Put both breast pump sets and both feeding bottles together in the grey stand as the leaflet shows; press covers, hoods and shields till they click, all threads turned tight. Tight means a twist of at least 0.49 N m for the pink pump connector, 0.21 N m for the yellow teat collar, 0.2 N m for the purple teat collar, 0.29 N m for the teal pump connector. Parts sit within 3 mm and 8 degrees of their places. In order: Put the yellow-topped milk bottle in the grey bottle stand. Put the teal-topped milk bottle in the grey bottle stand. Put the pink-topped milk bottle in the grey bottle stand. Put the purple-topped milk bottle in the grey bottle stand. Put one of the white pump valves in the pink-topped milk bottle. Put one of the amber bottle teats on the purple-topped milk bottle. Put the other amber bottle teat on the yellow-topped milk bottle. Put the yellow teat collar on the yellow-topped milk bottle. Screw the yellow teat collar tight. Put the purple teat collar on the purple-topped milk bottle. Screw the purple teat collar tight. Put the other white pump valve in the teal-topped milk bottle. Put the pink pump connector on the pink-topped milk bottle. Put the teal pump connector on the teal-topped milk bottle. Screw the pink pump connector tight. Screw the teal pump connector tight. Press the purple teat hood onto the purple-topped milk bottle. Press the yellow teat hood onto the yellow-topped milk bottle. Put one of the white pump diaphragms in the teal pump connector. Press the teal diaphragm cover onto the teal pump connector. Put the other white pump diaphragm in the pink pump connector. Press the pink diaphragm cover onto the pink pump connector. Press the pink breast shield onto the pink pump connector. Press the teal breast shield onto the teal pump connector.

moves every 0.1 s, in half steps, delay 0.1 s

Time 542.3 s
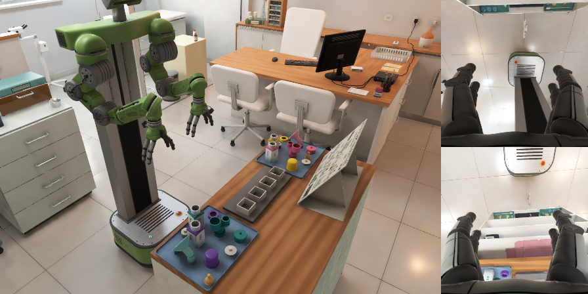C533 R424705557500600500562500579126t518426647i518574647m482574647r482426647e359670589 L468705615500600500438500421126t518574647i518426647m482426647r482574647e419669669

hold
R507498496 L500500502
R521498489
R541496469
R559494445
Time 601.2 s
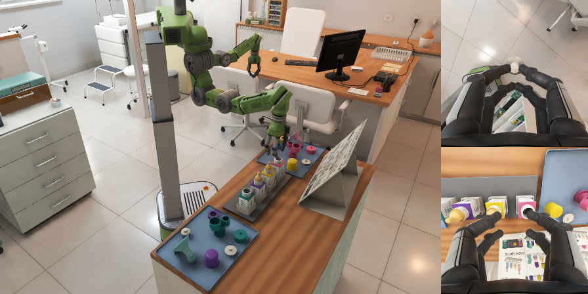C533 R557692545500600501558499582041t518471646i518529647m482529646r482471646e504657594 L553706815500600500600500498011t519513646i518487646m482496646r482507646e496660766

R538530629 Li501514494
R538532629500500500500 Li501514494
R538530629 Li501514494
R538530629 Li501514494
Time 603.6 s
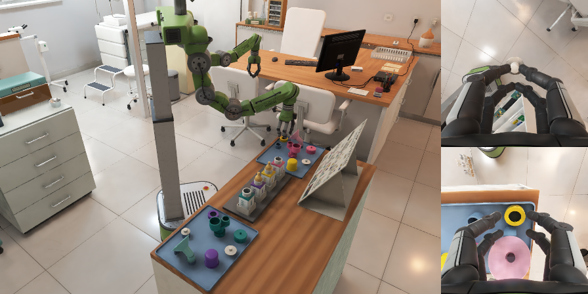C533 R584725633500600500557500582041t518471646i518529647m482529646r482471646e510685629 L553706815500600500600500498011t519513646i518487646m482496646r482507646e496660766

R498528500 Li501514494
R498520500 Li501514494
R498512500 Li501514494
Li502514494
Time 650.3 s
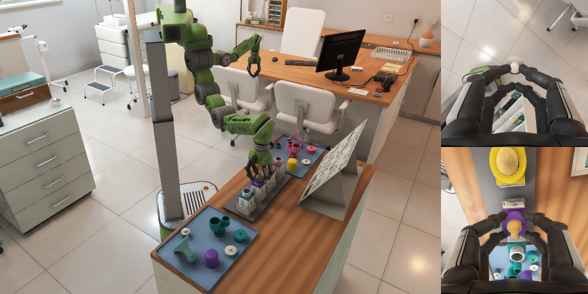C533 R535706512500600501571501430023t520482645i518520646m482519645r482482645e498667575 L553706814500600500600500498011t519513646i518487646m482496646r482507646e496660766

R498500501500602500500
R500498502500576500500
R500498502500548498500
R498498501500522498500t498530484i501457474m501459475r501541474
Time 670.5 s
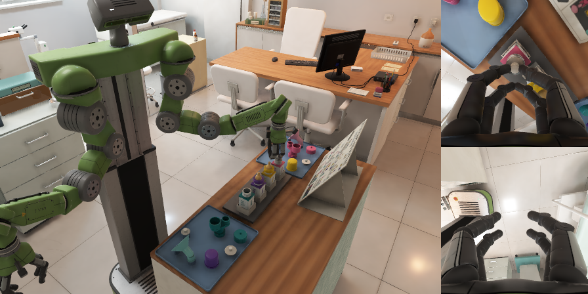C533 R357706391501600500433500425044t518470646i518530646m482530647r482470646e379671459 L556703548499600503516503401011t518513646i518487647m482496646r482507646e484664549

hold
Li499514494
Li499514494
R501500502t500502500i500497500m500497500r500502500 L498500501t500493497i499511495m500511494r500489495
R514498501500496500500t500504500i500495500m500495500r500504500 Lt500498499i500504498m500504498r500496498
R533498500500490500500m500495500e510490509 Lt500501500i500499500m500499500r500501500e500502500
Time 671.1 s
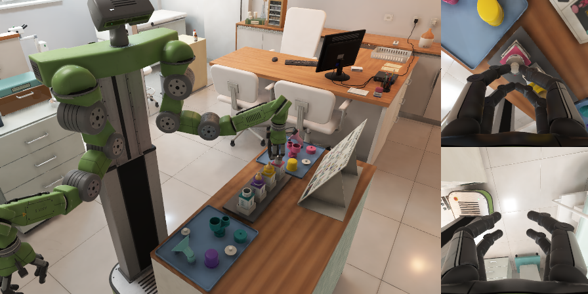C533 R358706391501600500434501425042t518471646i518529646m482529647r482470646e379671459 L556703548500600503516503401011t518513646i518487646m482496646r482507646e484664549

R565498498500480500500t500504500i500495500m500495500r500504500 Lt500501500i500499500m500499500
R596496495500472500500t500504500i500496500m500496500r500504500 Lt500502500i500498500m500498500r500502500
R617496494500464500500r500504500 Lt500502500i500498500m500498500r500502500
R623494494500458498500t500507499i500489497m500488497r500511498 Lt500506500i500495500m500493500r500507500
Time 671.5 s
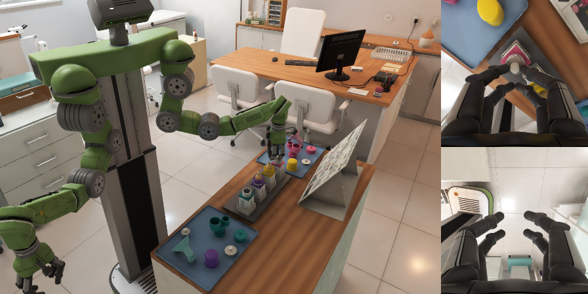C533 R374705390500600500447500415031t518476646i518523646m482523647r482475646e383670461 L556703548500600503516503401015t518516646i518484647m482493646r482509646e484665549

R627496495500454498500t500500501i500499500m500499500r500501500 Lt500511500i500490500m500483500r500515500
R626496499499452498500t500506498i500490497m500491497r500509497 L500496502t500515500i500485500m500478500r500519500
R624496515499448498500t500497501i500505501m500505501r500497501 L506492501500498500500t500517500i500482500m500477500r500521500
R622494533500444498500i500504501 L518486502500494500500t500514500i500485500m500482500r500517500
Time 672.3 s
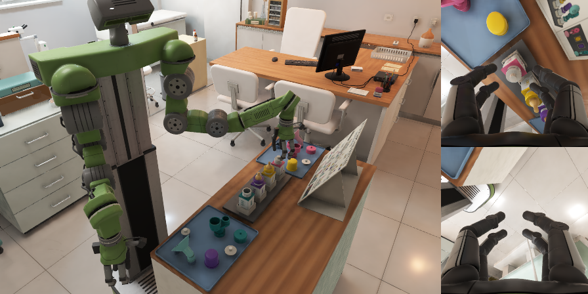C533 R426704400499600500521500402029t518477647i518522646m482522647r482478646e393668463 L566698550499600503534503406060t518538646i518462647m482463647r482537646e492661549

R610494565500442498500 L535508556499424498500
R606494570502442499500e525480508 L528514561499416496500
R592494585502444499500e516480516 L522518561501416496500
R576494599501444496500 L520516559500416498500
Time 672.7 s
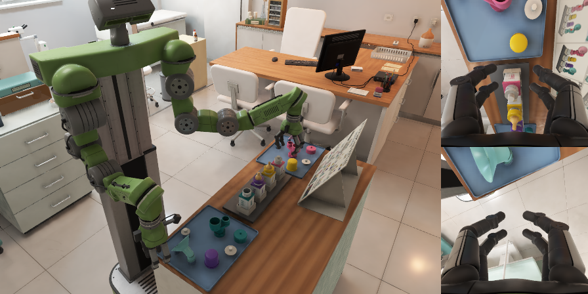C533 R449703414499600500559501419029t518477647i518522646m482522647r482478646e398666465 L574701562498600501579502439060t518538646i518462647m482462647r482537646e502662553

R565494609501446496500 L521516557500416498500
R559494610500450498500 L521514557501416496500
R555498609502456500500 L521518557501416496500
R549500601502462499500 L523518557500418498500
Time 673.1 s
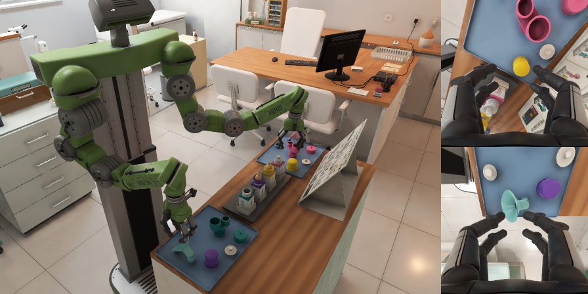C533 R464702437499600499585500447029t518477647i518522646m482522647r482478646e400665471 L579705574498600500600502498061t518538646i518462647m482462647r482537646e508667559

R527514583502468499500 L524518560500418498500
R501534562502472499500 L524518562502418499500
R473552541502478499500 L522518561503426497500
R457560524502486499500 L519514554501440496500
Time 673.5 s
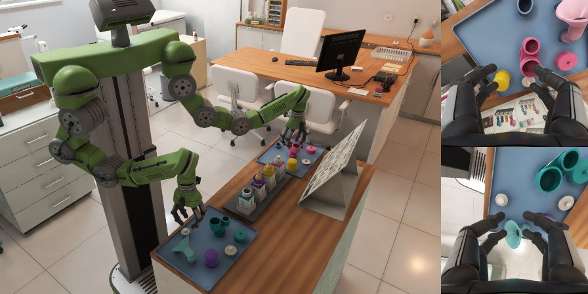C533 R468707453500600500595500468029t518477647i518522646m482522647r482478646e399668475 L585709587498600500584502555061t518538646i518462647m482462647r482537646e514669566

R460550513500492500500e457520514 L513510540500460498500
R474532506500496500500e471504509 L506504524500478498500
R487516503 L502502509502490499500
L500500502
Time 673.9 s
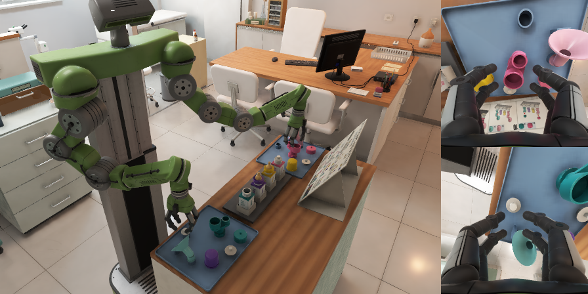C533 R461716456500600500596500473029t518477647i518522646m482522647r482478646e391673478 L588712595499600499567501575061t518538646i518462647m482462647r482537646e517667571

hold
hold
hold
hold
L494496499
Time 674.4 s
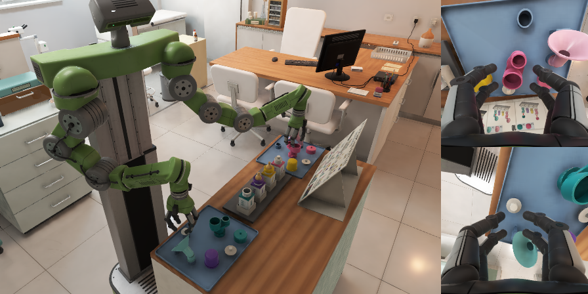C533 R461717456500600500596500473029t518477647i518522646m482522647r482478646e390674478 L588712595499600500566500575061t518538646i518462647m482462647r482537646e517668570

R496500499 L495496497
hold
R496498499
hold
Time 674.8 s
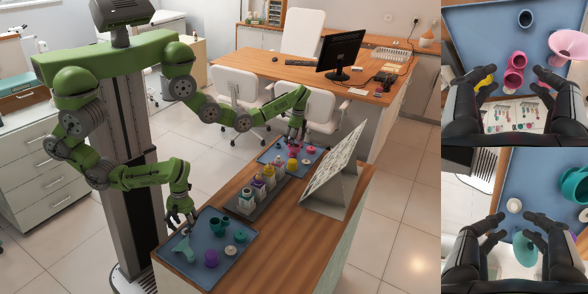C533 R461717456500600500596500473029t518477647i518522646m482522647r482478646e390674478 L588712594499600500566500575061t518538646i518462647m482462647r482537646e517668570

hold
R497504503500498500500 L498502501e501512502
R497512505 L500508502499500498500
R499520504 L500518502
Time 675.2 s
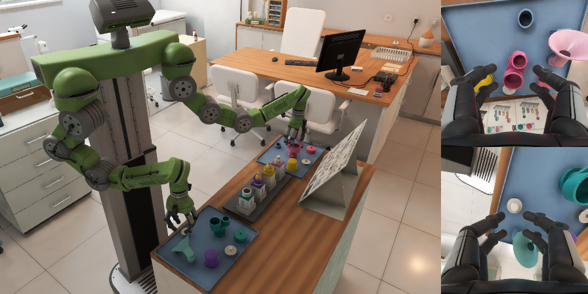C533 R461717456500600500597500474029t518477647i518522646m482522647r482478646e390674478 L588713594500600500566500575061t518538646i518462647m482462647r482537646e517669570

R499524504 L501524502
R498530501 L498540500
R496528501 L496546499
R498522500 L496550499
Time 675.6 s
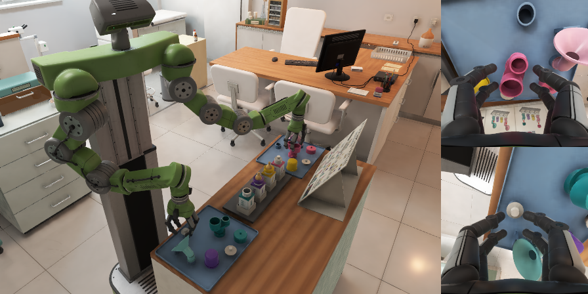C533 R461723457499600500597501474029t518477647i518522646m482522647r482478646e390678478 L588720595500600500566500575061t518538646i518462647m482462647r482537646e517671570

R498514500 L498548500
L496540499
R496502501 L496530499
L496518501
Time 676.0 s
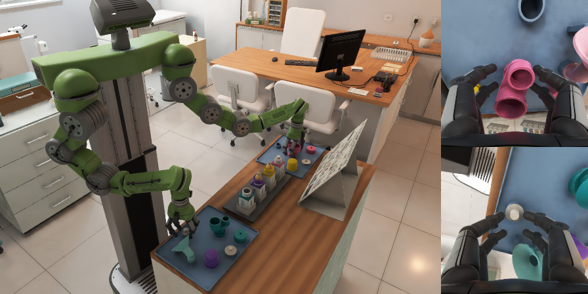C533 R461726457500600500597500474029t518477647i518522646m482522647r482478646e389680478 L588729595500600500566500575061t518538646i518462647m482462647r482537646e516674570

L496510501
L498502500
hold
hold
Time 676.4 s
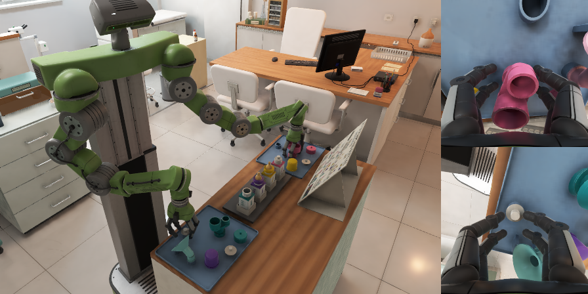C533 R461726457500600500597500474029t518477647i518522646m482522647r482478646e389680478 L588732595500600500566500575061t518538646i518462647m482462647r482537646e515674570

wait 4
Rt500505500i500496500m500495500r500505500 Lt500495500i500505500m500505500r500495500
hold
Rt500505500i500496500m500495500 Lt500495500i500505500m500505500
Rt500505500i500496500m500495500r500505500 Lt500495500i500505500m500505500r500495500
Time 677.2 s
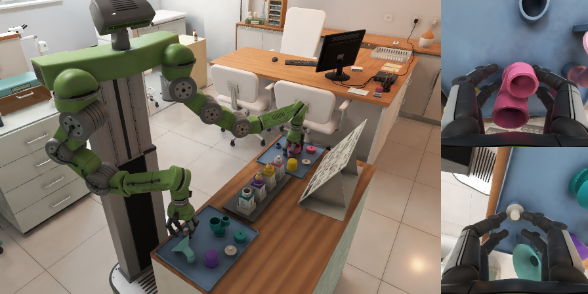C533 R461726457500600500597500474022t518481647i518519646m482519647r482481646e389680478 L588732595500600500566500575053t518534647i518466647m482466647r482534646e515674570

Rt500505500i500496500m500495500r500505500 Lt500495500i500505500m500505500r500496500
Rt500505500i500496500m500495500 Lt500495500i500505500m500505500r500495500
Rt500505500i500496500m500495500r500505500 Lt500495500i500505500m500505500r500496500
Rt501500500i500501500m500495500r500505500 Lt500495500i500506500m500505500r500495500
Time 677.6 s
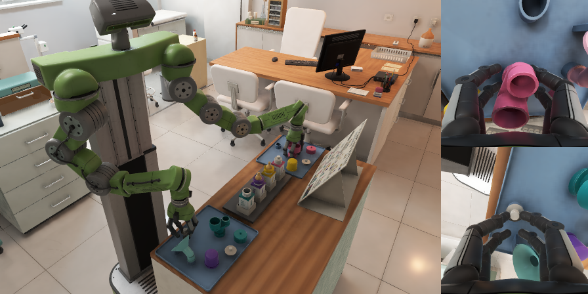C533 R461726457500600500597500474014t518486647i518516647m482513647r482486646e389680478 L588732595500600500566500575042t518529647i518471647m482471647r482529646e515674570

Rt500499500m500495500r500505500 Lt500495500i500505500m500505500r500496500
Rm500494500r500505500 Lt500495500i500505500m500505500r500496500
Rm500494500r500505500 Lt500495500i500506500m500505500r500496500
Rt500501500i500499500m500498500r500503500 Lt500495500i500506500m500505500r500496500
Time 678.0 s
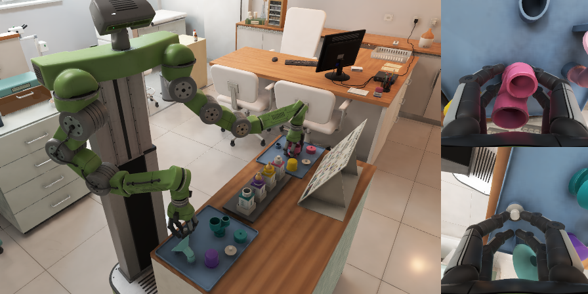C533 R461726457500600500597500474015t518486647i518517647m482507647r482492647e389680478 L588732595500600500566500575031t518523647i518476647m482476647r482525646e515674570

Rt500506498i500493498m500494497r500506497 Lt500501500i500501500m500501500r500496501
Rt500503499i500498500m500497499r500503499 Lt500498499i500503499m500502499r500499500
Rm500497499 Lt500485494i500521491m500520492r500481493
Rt500505498i500493498m500492497r500508497 Lt500473488i500537481m500536482r500465483
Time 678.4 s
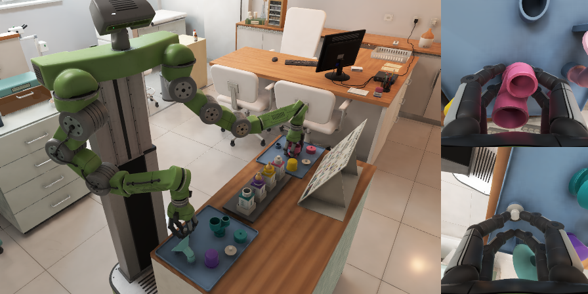C533 R461726457500600500597500474013t518487647i518516647m482506647r482493647e389680478 L588732595500600500566500575029t518522647i518478647m482478647r482523647e515674570

Rt500509497i500487495m500486494r500514494 Lr500466483
Rt500510495i500484493m500484491r500516492 Li500533484r500468484
R498494500t500510496i500485494m500484492 L496488499m500532484
R498482500m500484492r500516492 L497474497
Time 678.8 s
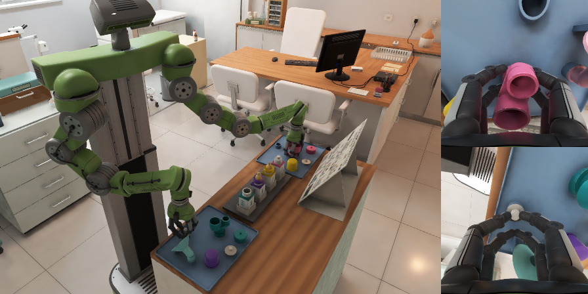C533 R461726457500600500597500474011t518488646i518515646m482505646r482494646e389680478 L588732595500600500566500575023t519519646i518481646m482481645r482520646e515674570

R500464500 L497456479
R506442500 L494438451
R523432498 L492428424t499475489i500535482m500534483r500466483
R549434496 L491430403t499472486i500539478m500538479r500462479
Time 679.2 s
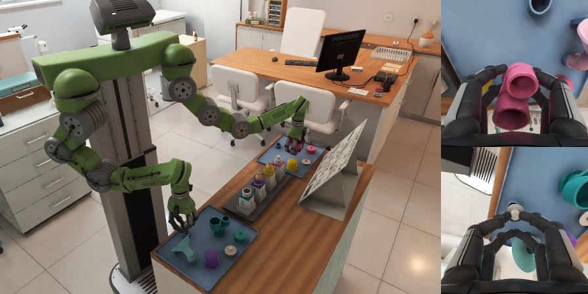C533 R463716457500600500597500474010t518488646i518515646m482505647r482494646e391676478 L588721588501600500566499575023t519519646i518481646m482481645r482520646e515675568

R574438494 L492434391t499469484i500542475m500541475r500459475
R588444493 L495438387t499468482i500544472m500543473r500457473
R591448492500500498500 L496438386
R588450493 L491436386t498469483
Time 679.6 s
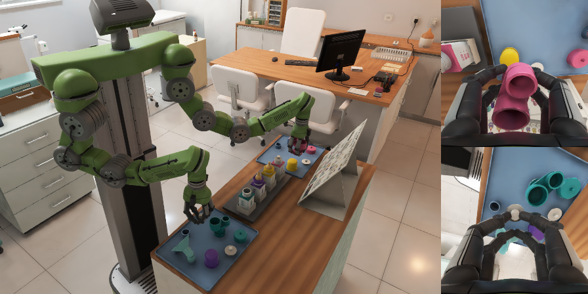C533 R479704456499600500597501474010t518488646i518515646m482505647r482494646e406667474 L587708565501600500566499575021t520518645i518481646m482481645r482519645e515674558

R580454495 L489438396
R565460496 L488444408
R547470495 L491458428
R530482497 L493472453
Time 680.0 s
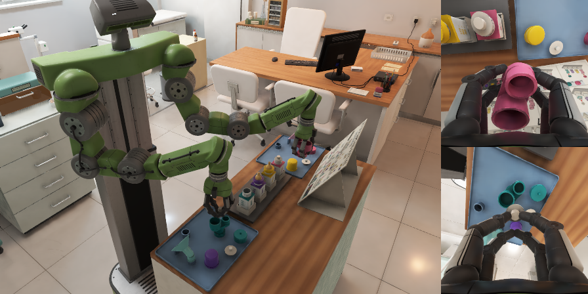C533 R495695454499600500597501474010t518488646i518515646m482505647r482494646e423659471 L586696544501600500566499575021t520518645i518481646m482481645r482519645e513663548

R516490500 L496484476t498475487i501538479m501537480r501464480
L496492491t498479491i501533484m501532485r501469485
Li501533484m501532485r501469485
Lt499478490i501533484m501532484r501469484
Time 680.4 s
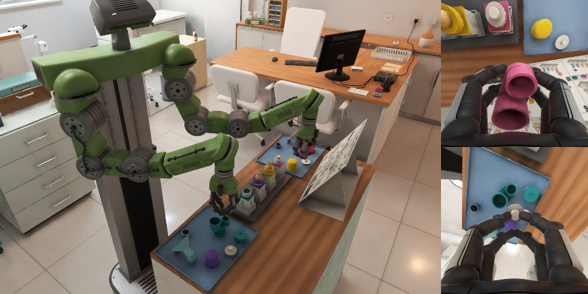C533 R499694454500600500597500474010t518488646i518515646m482505647r482494646e428657470 L586694539500600500566500575022t519518645i518480646m482481646r482519645e513659545

hold
hold
Re500494500 Lt498478490i501533484m501532484r501469485
R499500498 Li501533484m501532484r501469485
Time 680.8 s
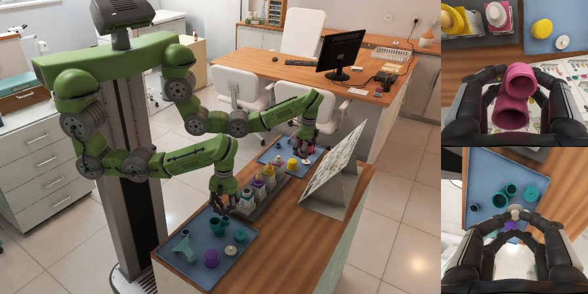C533 R499694454500600500597500474010t518488646i518515646m482505647r482494646e428657470 L586694539500600500566500575022t520518646i518480646m482481646r482519645e514659545

Li501533484m501532484r501469485
Li501533484m501533484r501469485
Li501533484m501533484r501469485
Li502533484m502533484r502469485
Li502533484m502533484r502469485 B500500501
Li502533484m502533484r502469484 B499500509
Li502533484m502533484r502469484 B496500525
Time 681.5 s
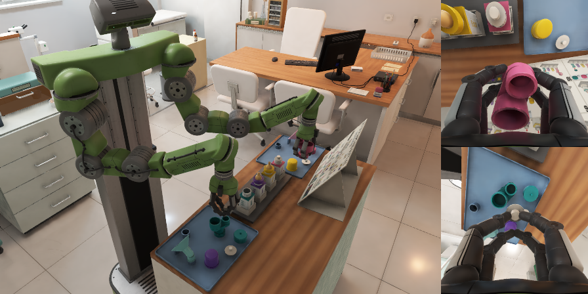C533 R499694454500600500597500474010t518488646i518515646m482505647r482494646e428656470 L586694539500600500566500575022t519519646i518480646m482481646r482519645e513659545

Li502533484m502533484r502469484 B493500542
Li502533484m502533484r502469485 B492499556
Li502533484m502533484r502469484 B491499564
Li502533484m502533484r502469484 B490500567
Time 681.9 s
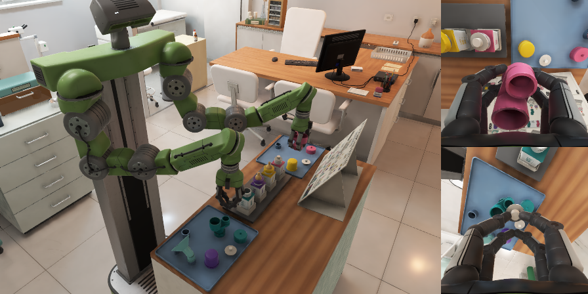C533 R505694466500600500599500485010t518488646i518515646m482505647r482494646e432656474 L582694560500600500557500582022t519519646i518480646m482481646r482519645e509659558

Li502533484m502533484r502469484 B490500564
Li502533484m502533484r502469484 B491499557
Li502533484m502533484r502469484 B493499544
Li502533484m502533484r502469484 B496500528
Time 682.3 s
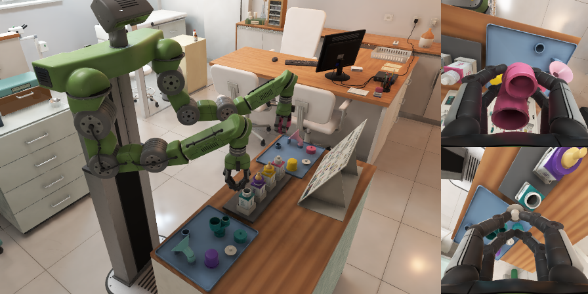C533 R512694489500600500600500504010t518488646i518515646m482505647r482494646e439656482 L569694596500600500541500591022t519519646i518480646m482481646r482519645e499659580

Li502533484m502533484r502469484
Li502533484m502533484r502469484
Li502533484m502533484r502469484
Li502533484m502533484r502469484
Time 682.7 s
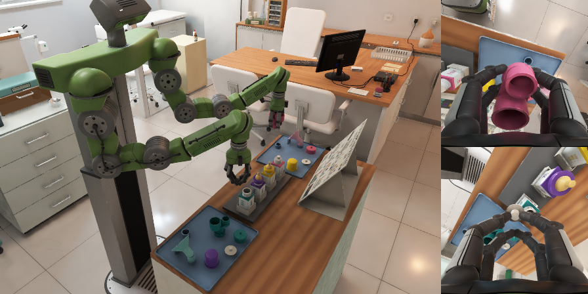C533 R513694494500600500600500509010t518488646i518515646m482505647r482494646e440656485 L565694604500600500536500593022t519519646i518480646m482481646r482519645e495659585

Li502533484m502533484r502469484
Li502533484m502533484r502469484
Li502533484m502533484r502469484
Li502533484m502533484r502469484
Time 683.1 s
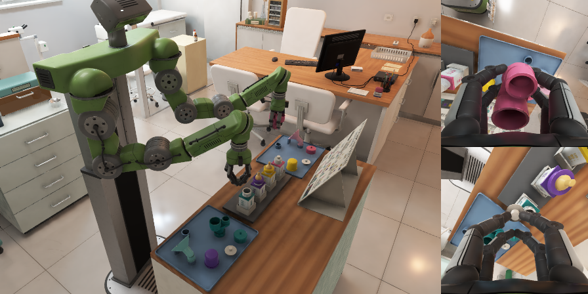C533 R513694494500600500600500509010t518488646i518515646m482505647r482494646e440656485 L565694604500600500537500593022t519519646i518480646m482481646r482519645e495659585

Li502533484m502533484r502469484
Li502533484m502533484r502469484
Li502533484m502533484r502469484
R503498497500490500500 Li502533484m502533484r502469484
